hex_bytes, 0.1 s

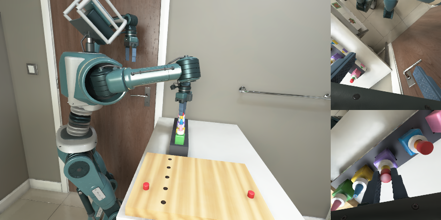R 116 315 989, 0 100 0, 52 0 85, 20. L -202 51 1130, 0 100 0, -47 0 88, 110. Base. Camera 479, 2 29 96, 100 -7 0

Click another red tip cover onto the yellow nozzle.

800801824800800800EB7800800800800800800000800800800
